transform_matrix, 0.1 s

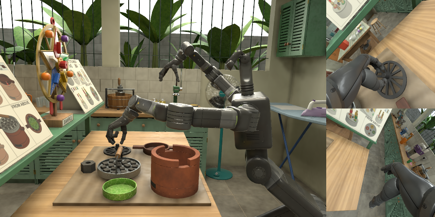R 518 -201 354, 0 0 -100, 100 0 0, 96, tips 15 -12 123, 21 106 124, 4 106 125, -13 107 122, -28 104 102. L 651 260 64, 0 0 -100, -98 -17 0, 25, tips 15 -27 124, 24 -67 125, 6 -67 126, -10 -40 66, -21 -39 59. Base. Camera 104 1332 442, 28 -95 -17, -96 -29 3
right matrix: 0.000 1.000 -0.003 0.518 1.000 0.000 0.000 -0.201 0.000 -0.003 -1.000 0.354; gripper: 0.096; thumb: 0.015 -0.012 0.123; index: 0.021 0.106 0.124; middle: 0.004 0.106 0.125; ring: -0.013 0.107 0.122; little: -0.028 0.104 0.102
left matrix: 0.175 -0.985 0.001 0.651 -0.985 -0.175 -0.002 0.260 0.002 0.000 -1.000 0.064; gripper: 0.025; thumb: 0.015 -0.027 0.124; index: 0.024 -0.067 0.125; middle: 0.006 -0.067 0.126; ring: -0.010 -0.040 0.066; little: -0.021 -0.039 0.059
base: 0.000 0.000 0.000

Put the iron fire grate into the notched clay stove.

right matrix: 0.000 1.000 -0.002 0.518 1.000 0.000 0.000 -0.201 0.000 -0.002 -1.000 0.354
left matrix: 0.175 -0.985 0.002 0.651 -0.985 -0.175 -0.002 0.260 0.002 -0.001 -1.000 0.048; gripper: 0.017; thumb: 0.015 -0.031 0.124; index: 0.024 -0.062 0.125; middle: 0.006 -0.061 0.126; little: -0.021 -0.040 0.059
